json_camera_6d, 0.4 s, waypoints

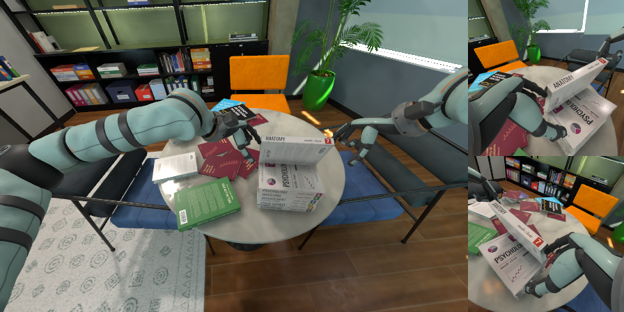R 258 -9 397, -41 78 47, -17 -57 80, 41, tips 13 3 104, 14 75 105, 5 37 63. L 53 -16 421, 60 70 38, -32 65 -69, 42, tips 13 -3 104, 14 -77 106, 5 -37 62. Base. Head 8 28. Camera 1247, -4 -72 -69
{"right": {"position": [0.258, -0.009, 0.397], "rotation": [-0.898, -0.244, -0.367, -0.173, -0.570, 0.803], "gripper": 0.041, "thumb": [0.013, 0.003, 0.104], "index": [0.014, 0.075, 0.105], "middle": [0.005, 0.037, 0.063]}, "left": {"position": [0.053, -0.016, 0.421], "rotation": [0.733, -0.294, -0.613, -0.319, 0.647, -0.693], "gripper": 0.042, "thumb": [0.013, -0.003, 0.104], "index": [0.014, -0.077, 0.106], "middle": [0.005, -0.037, 0.062]}, "base": [0.000, 0.000, 0.000], "head": [0.138, 0.487]}

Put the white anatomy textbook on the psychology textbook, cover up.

{"right": {"position": [0.251, 0.045, 0.378], "rotation": [-0.893, -0.241, -0.380, -0.190, -0.564, 0.803], "gripper": 0.042, "thumb": [0.013, 0.003, 0.104], "index": [0.017, 0.079, 0.105], "middle": [0.005, 0.037, 0.063]}, "left": {"position": [0.051, 0.040, 0.401], "rotation": [0.728, -0.289, -0.621, -0.337, 0.638, -0.692], "gripper": 0.042, "thumb": [0.014, -0.003, 0.104], "index": [0.017, -0.076, 0.105], "middle": [0.005, -0.037, 0.062]}, "base": [0.000, 0.000, 0.000], "head": [0.137, 0.487]}
